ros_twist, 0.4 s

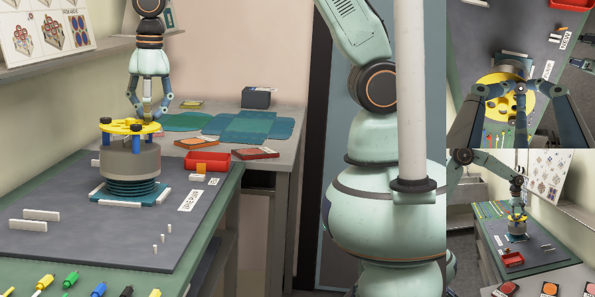R 480 93 190, 1 0 -100, -95 32 -1, 20, tips 0 -18 145, 16 10 146, -14 9 146. Base. Camera 67 1431 465, 17 -95 -24, -98 -18 3

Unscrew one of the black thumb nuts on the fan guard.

twist: {linear: {x: 0.001, y: 0.000, z: 0.000}, angular: {x: 0.00, y: 0.02, z: 0.61}}
gripper: {position: 0.005}
thumb: {thumb_x: 0.000, thumb_y: 0.000, thumb_z: 0.000}
index: {index_x: 0.000, index_y: 0.000, index_z: 0.000}
middle: {middle_x: 0.000, middle_y: 0.000, middle_z: 0.000}
cmd_vel: {linear: {x: 0.000, y: 0.000}, angular: {z: 0.000}}
